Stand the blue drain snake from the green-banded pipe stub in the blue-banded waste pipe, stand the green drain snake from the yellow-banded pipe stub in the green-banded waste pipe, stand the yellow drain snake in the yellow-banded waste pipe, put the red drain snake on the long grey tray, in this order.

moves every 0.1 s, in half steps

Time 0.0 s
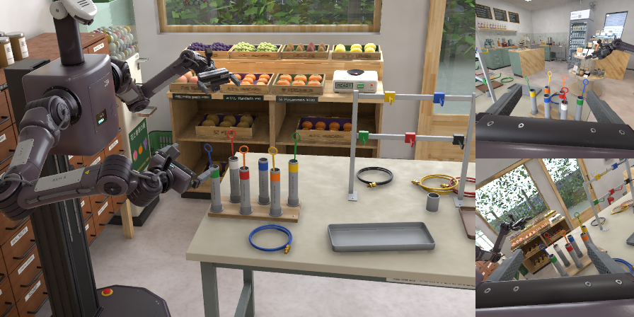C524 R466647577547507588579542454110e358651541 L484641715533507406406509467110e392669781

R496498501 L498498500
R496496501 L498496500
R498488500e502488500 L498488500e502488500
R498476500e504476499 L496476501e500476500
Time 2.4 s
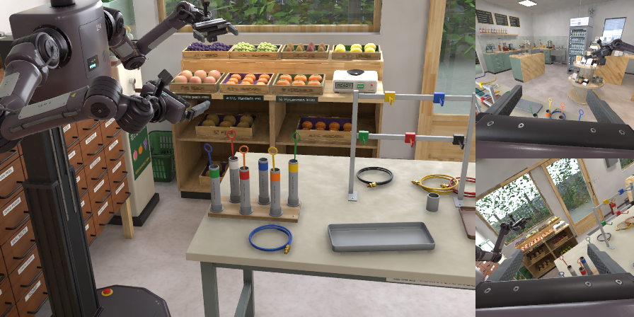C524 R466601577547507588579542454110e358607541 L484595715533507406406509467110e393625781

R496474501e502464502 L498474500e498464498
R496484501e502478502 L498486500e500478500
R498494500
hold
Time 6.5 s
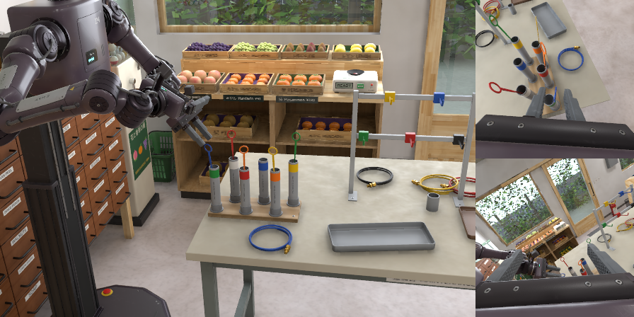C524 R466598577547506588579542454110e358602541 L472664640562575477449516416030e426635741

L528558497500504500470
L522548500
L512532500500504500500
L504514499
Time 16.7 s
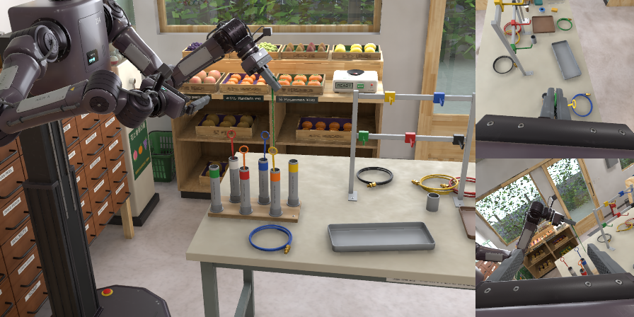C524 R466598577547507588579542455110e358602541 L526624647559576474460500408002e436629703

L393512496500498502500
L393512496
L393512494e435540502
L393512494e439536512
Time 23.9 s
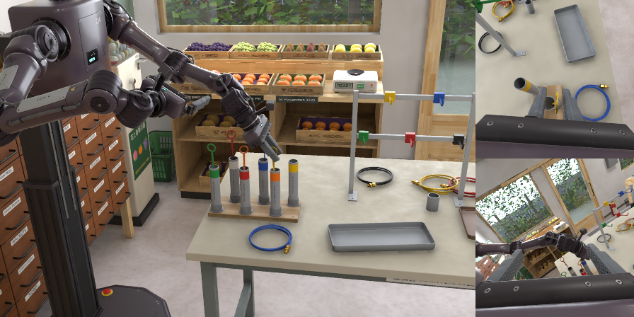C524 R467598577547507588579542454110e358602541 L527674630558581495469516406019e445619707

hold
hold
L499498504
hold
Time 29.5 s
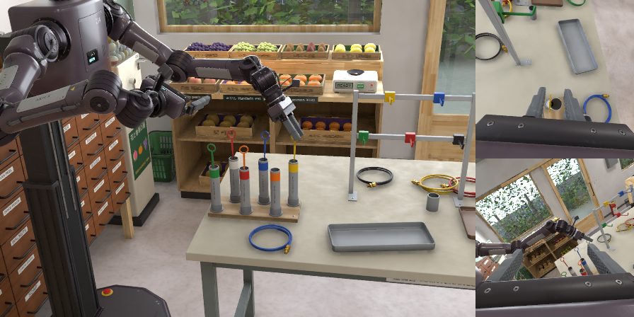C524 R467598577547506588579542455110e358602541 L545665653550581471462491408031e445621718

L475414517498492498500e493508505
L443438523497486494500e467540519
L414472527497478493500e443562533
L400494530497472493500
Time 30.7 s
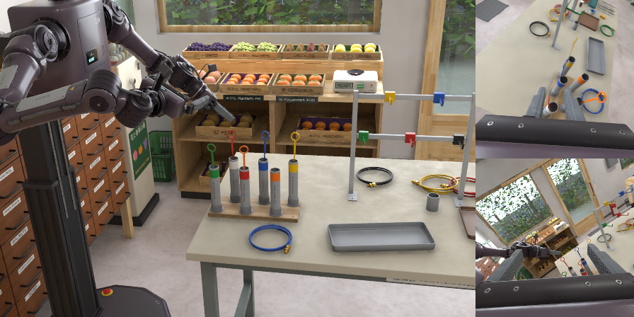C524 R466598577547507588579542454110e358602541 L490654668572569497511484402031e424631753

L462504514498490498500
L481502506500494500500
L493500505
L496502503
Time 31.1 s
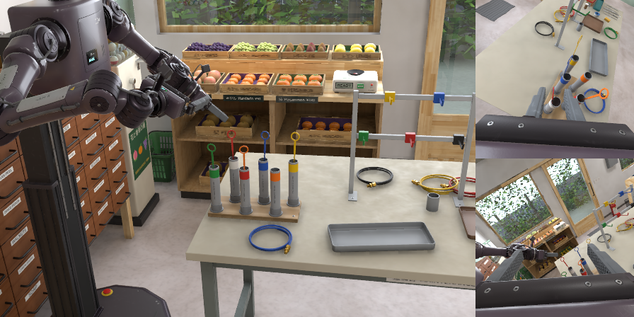C524 R467598577547507588579542454110e358602541 L486654669572569500515484402031e425629755

hold
L498502502
L504518501
L512536498500502500500
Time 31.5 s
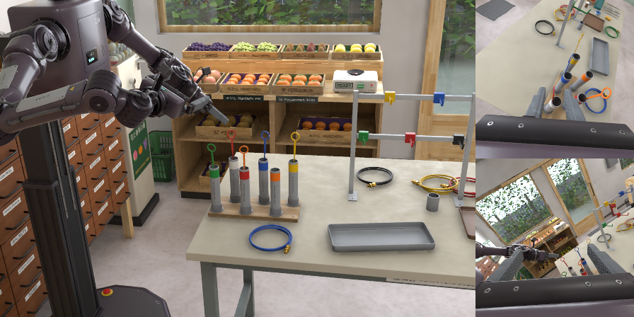C524 R466598577547507588579542454110e358602541 L487657668572569500515484402031e426628756

L515546495
L516548497500502498469
L512538500
L506524501498502500500
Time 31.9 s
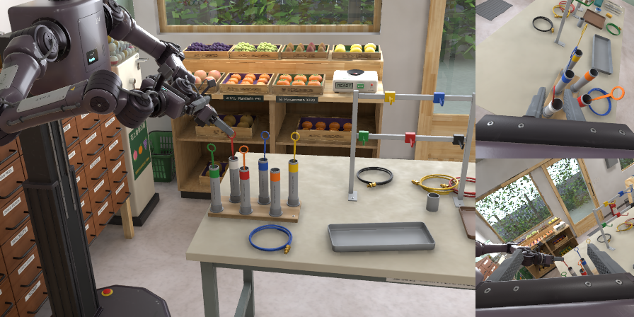C524 R467598577547507588579542454110e358602541 L491667667573568499513484402024e433622756

L500510500
hold
L498498502
L498500502
hold
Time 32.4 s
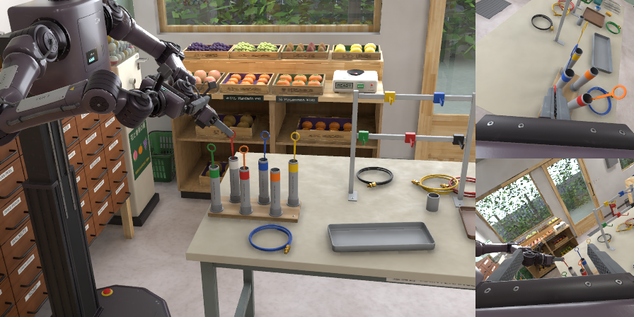C524 R466598577547506588579542455110e358602541 L491668667573569498513484402001e433621756

hold
hold
hold
L498470498504508499500
L499440494506516499500
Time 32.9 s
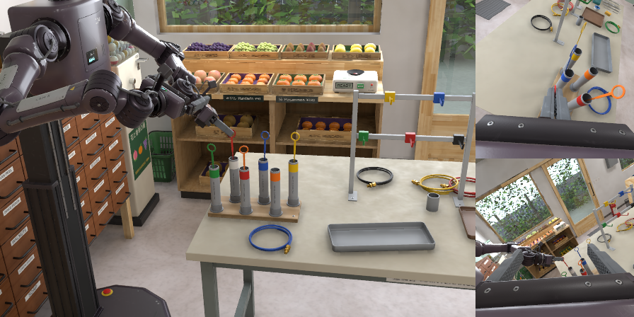C524 R467598577547507588579542454110e358602541 L491665667573569497510485402001e433622756

L498418492506520499500
L500402490508524498500
L500394490510526498500
L502394491510526498500e431580387
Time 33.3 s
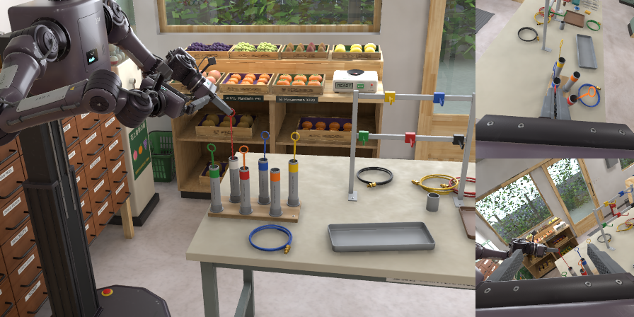C524 R466598577547507588579542454110e358602541 L491644664572569488492491401001e419638746

L502394491510526498500e442560360
L502396487510526498500e462532346
L496406470502522502500
L490420449494516503500
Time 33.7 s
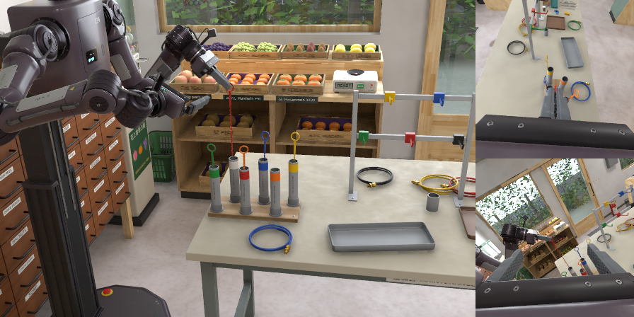C524 R466598577547507588579542454110e358602541 L491623660568570478473496404001e408646713

L483448424483506507500
L478478407476496511500e530484474
L477492411476494511500e533488500
L479494425477494508500
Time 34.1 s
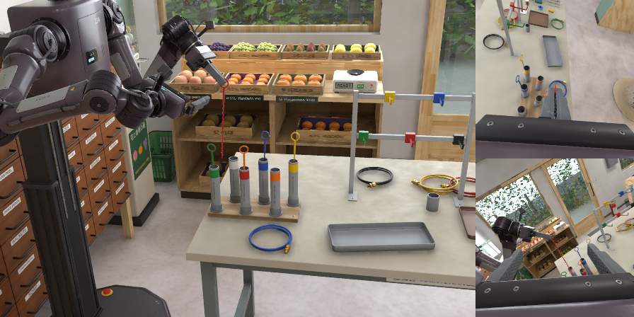C524 R467598577547507588579542454110e358602541 L487616640563571467473480406001e413643703

L483494444483496505500
L489496463489498504500
L493498483
hold
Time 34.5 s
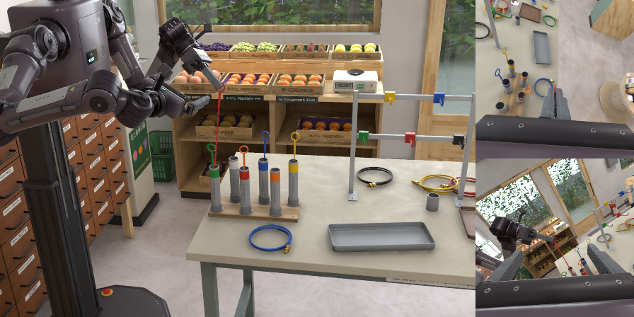C524 R466598577547506588579542455110e358602541 L485616631561570462476470408001e415642702

L499498504498500500500
hold
hold
hold
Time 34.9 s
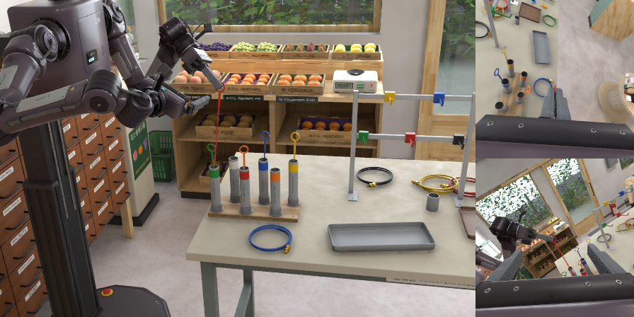C524 R466598577547507588579542454110e358602541 L485616631561569461476469408001e415642702

Le511500512
hold
hold
hold
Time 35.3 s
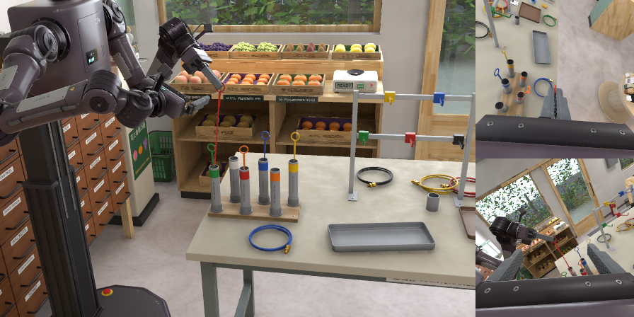C524 R466598577547507588579542454110e358602541 L485616631561569461476469408001e416642703

hold
B500499500
B501495500
B502489500
B504482500
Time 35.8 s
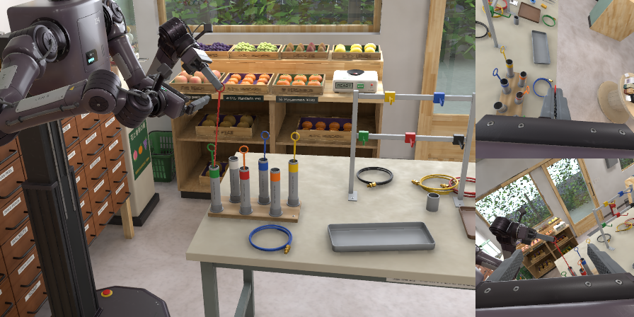C524 R466598576547507588579541454110e358602539 L485616630561569461476469408001e416642701

B505475500
B507469500
B508464500
B508459499
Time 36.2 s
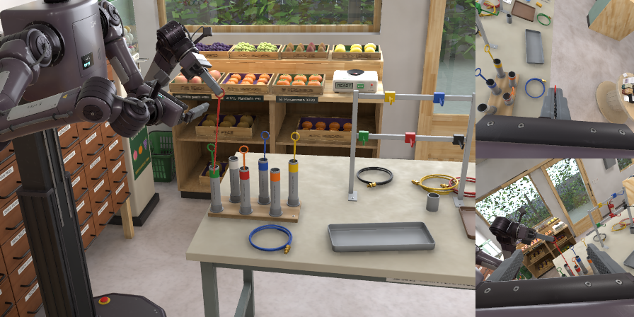C524 R466598561547507588579542454110e358602525 L485616615561569461476469408001e416642687

B509455499
B510452500
B511449500
B511447500
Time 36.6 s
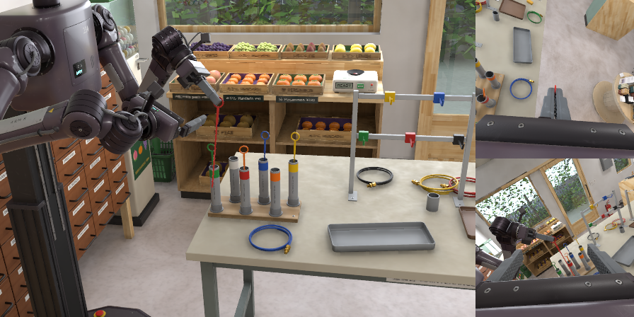C524 R466598539547507588579542454110e357602503 L484616593561569461476469408001e416642666

B511446500
B511446500
B511448499
B510450499
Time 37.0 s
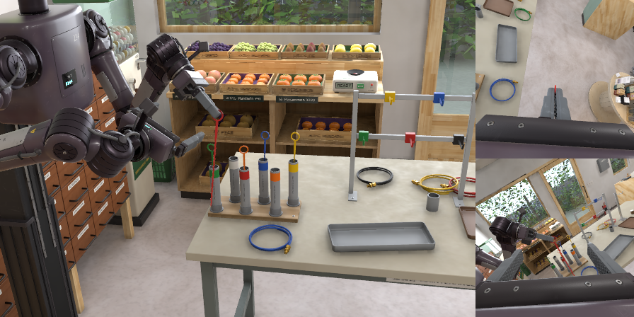C524 R465598514548506588579542454110e357602479 L484616568561570461476470408001e415642641

B510452500
B509455500
B508460500
B507465500
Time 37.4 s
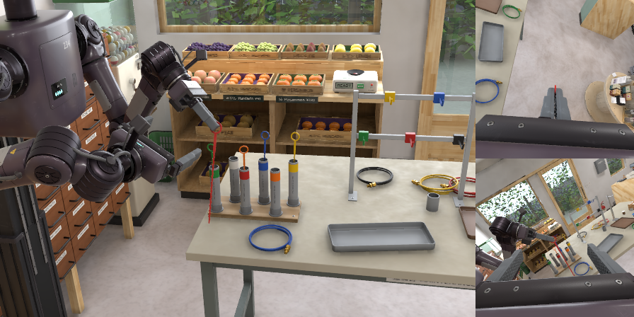C524 R465598493548506588579542454110e357602458 L484616548561570461476470408001e414642621

B506471500
B505477500
B504483500
B502490500
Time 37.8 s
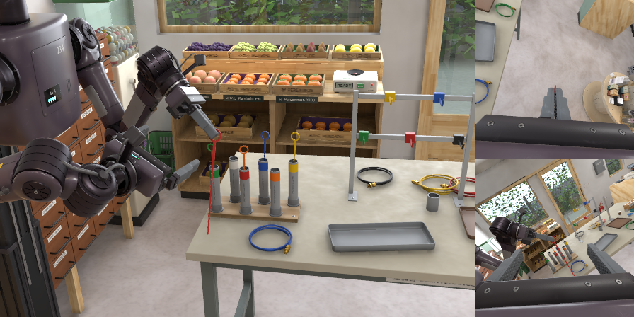C524 R465598482548506588579542454110e356602447 L483616537561570461476470408001e414642609

B501495500
B505492500
B513482500
B521471501
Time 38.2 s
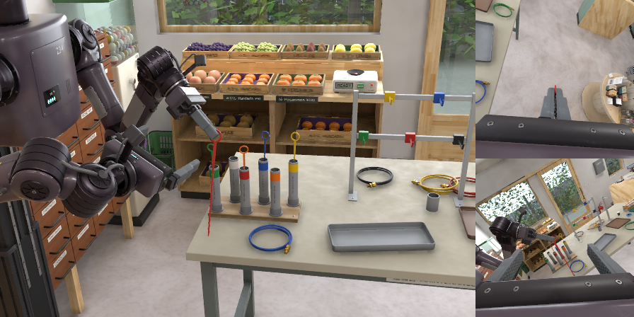C524 R465597480548507588579541454110e358602442 L484615534561569461476469408001e416642604

B526462501
B529457501
B530456500
B527460500
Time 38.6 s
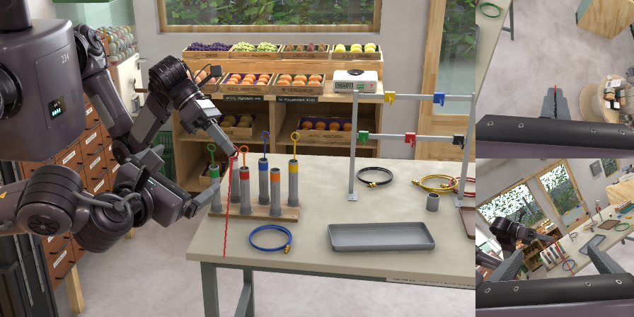C524 R476599456547506588579542455110e367602421 L494616510560570462476470408001e425642584

B521468501
B514479501
B507491500
B506496500
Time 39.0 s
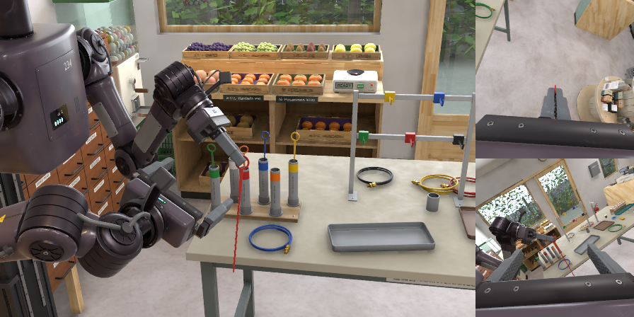C524 R480598445547506588579542455110e371602410 L498616500561570462477470408001e428642573

B512493500
B523486500
B533479500
B539475501
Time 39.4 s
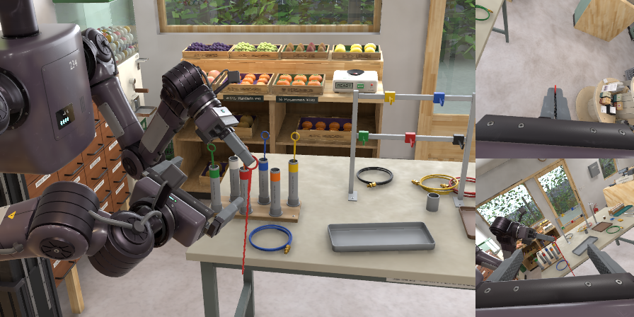C524 R486597441547507588579541454110e380602402 L505615495561569461476469408001e437642565

B541474501
B541474500
B537476500
B530481500
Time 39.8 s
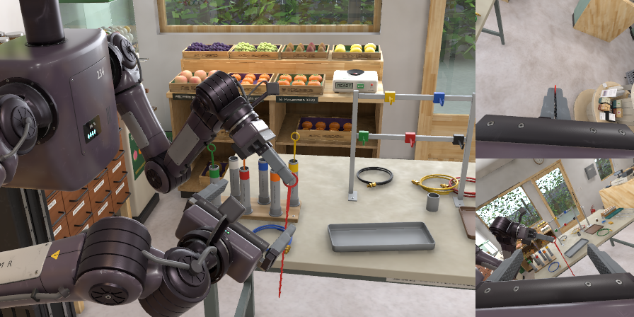C524 R504599423547506588579542455110e394602387 L522616477561570462477470408001e452642550

B522487500
B512493500
B506498500
B511498500
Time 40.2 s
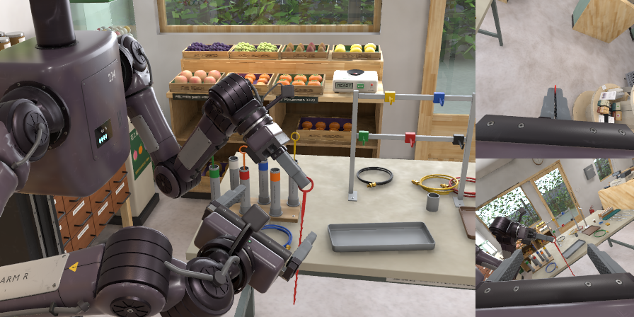C524 R509598418547507588579542455110e400602382 L527616473561570462477469408001e457642545

B522496500
B531495501
B535495500
B533494500
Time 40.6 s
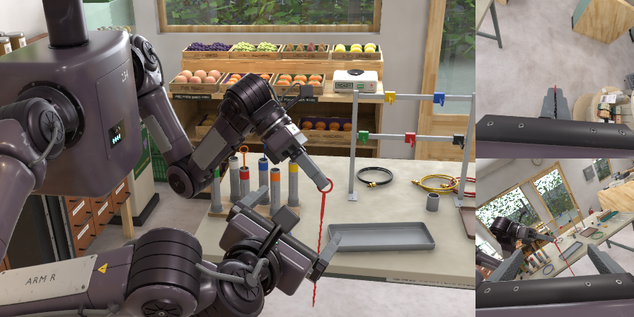C524 R520598414547506588579542455110e412602378 L538616468561570462477469408001e469642540

B524495500
B512498500
hold
hold
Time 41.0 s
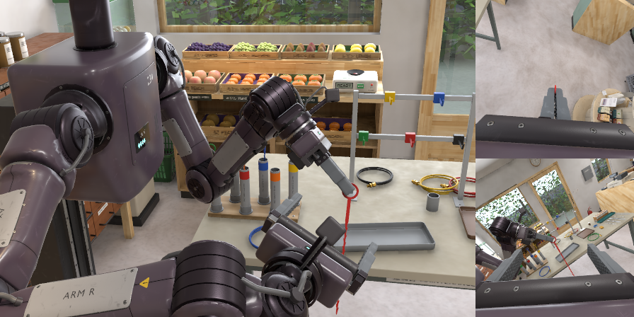C524 R527598411547507588579542455110e417602375 L545616465561570462477469408001e475642538

hold
hold
hold
hold
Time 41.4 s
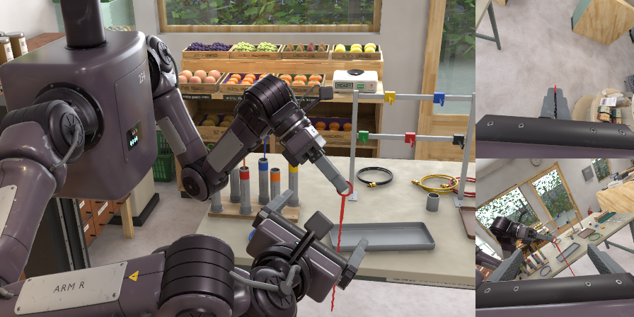C524 R526598412547506588579542455110e418602375 L544616466561570462477469408001e475642538

hold
hold
hold
L498504513494492503500
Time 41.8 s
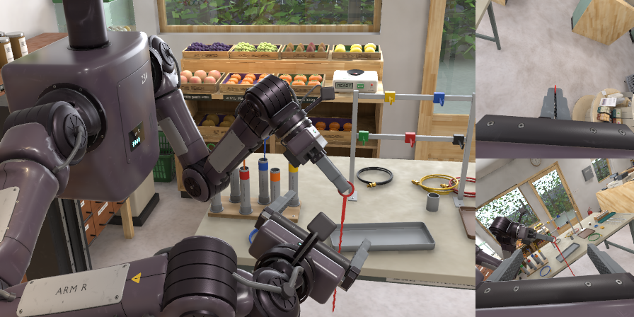C524 R526598412547507588579541455110e418602375 L544615466561569461477469408001e475642538

L506514519491484508500
L507522527488476510500
L506526533484472511500
L505526538482470512500
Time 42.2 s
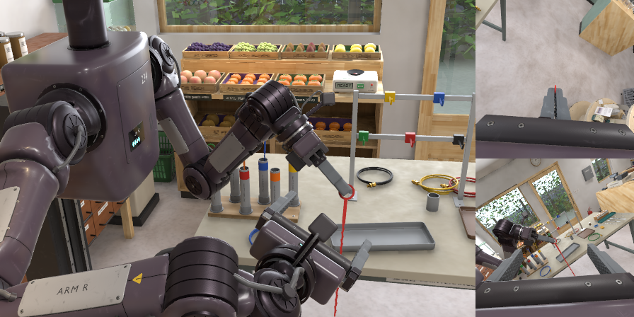C524 R527598411547506588579542455110e418602375 L546620471562571465495460409001e475643544

L503524538482470512500
L504526540481470510500
L506528540483470509500
L506530542483470509500
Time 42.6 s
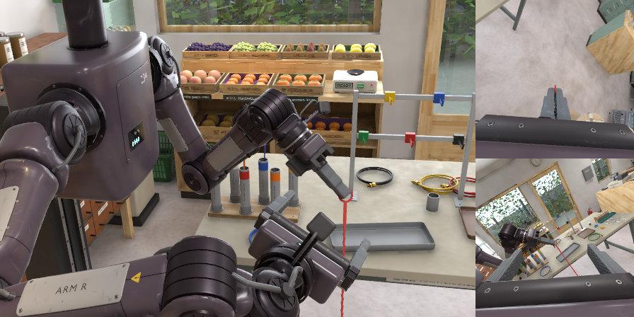C524 R526598412547507588579542455110e418602375 L547626479564571470519448417001e474645554

L506530544482470512500
L506530544481470510500
L506530544483470507500
L507532548483470507500
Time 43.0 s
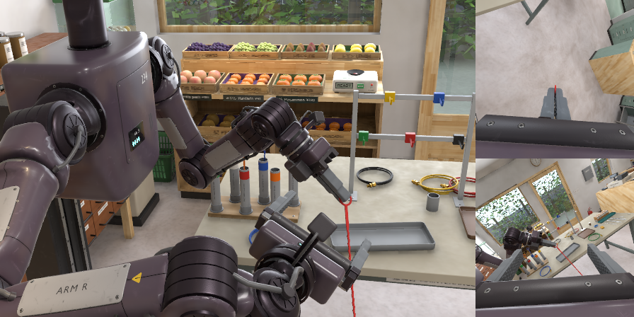C524 R526598412547506588579542455110e418602375 L549633488565572475542440432001e471646563

L507534549481468508500
L507534549481468508500
L507534549483470507500
L508534551483470507500
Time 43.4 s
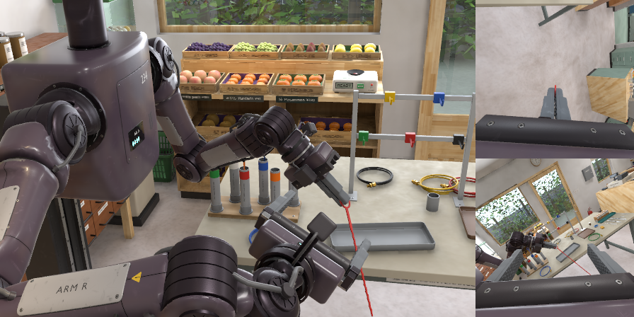C524 R526598412547507588579542455110e418602375 L551641499565573481559435453001e466645572

L508536553481468506500
L509538555481468506500
L509538557483470505500
L509538557482470503500
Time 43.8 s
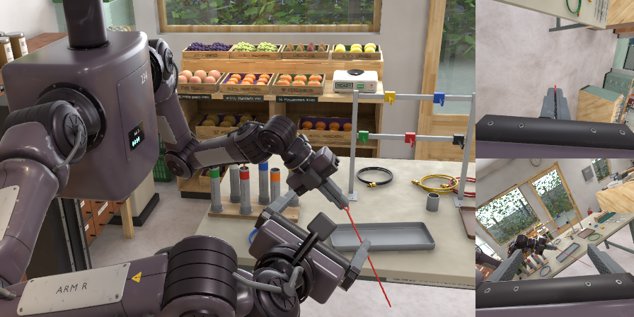C524 R526598412547507588579542455110e418602375 L554650511566574486571433479001e459646578

L509538557482468503500
L509540559482468503500
L510542563480468504500e454510484
L510540563480468502500e452514471
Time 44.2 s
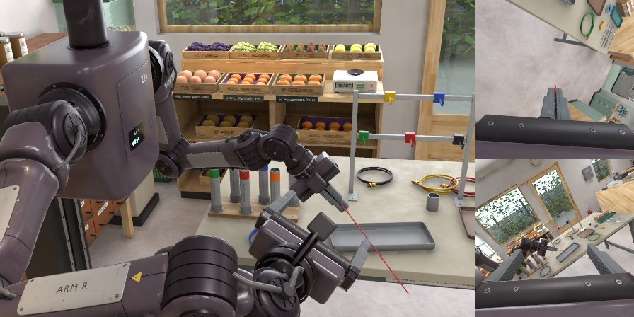C524 R526598412547507588579542455110e418602375 L556659524566574491575434507001e450647578

L510540561482470501500e458510469
L512542563482470501500
L513544567482468501500
L511546569482468499500
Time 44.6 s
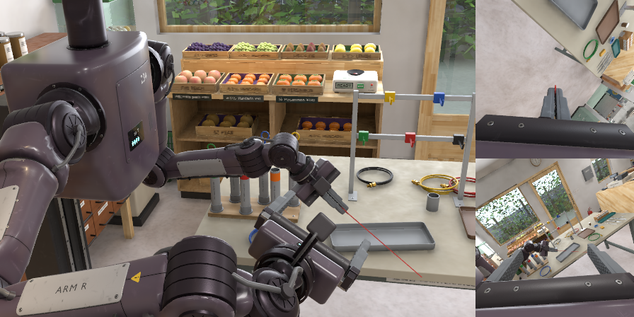C524 R526598412547507588579542455110e418602375 L559669537567574497571438534001e440649570

L512546571482468499500
L512546571482468499500
L512544571482468499500
L512548573481470497500
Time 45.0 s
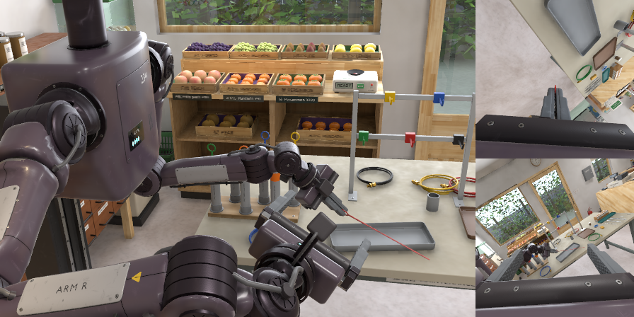C524 R526598412547507588579542455110e418602375 L562679553567574503559445559001e436650561

L512548575481470497500
L512548575481468497500e519502462
L513548577481468497500
L513550579481468496500
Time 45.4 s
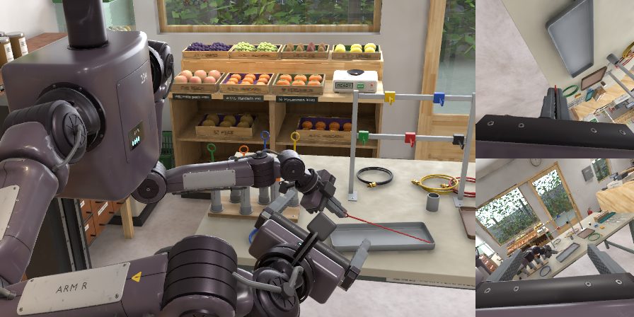C524 R526598412547507588579542455110e418602375 L566691569567574508541454579001e439650552

L513552581481468496500
L513552581481470496500
L513550581483470495500
L512546573483472495500
